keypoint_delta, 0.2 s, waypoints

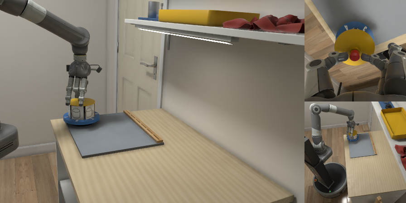R -328 393 1309, 0 100 0, -5 0 -100, 33, tips 0 -31 158, 30 101 174, 0 25 160, -30 101 174. Base. Camera 541, 2 29 96, 100 -5 0

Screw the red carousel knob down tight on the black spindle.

R501499500475500499526500499t500500500i500514491m500502500r500515490 B500500500
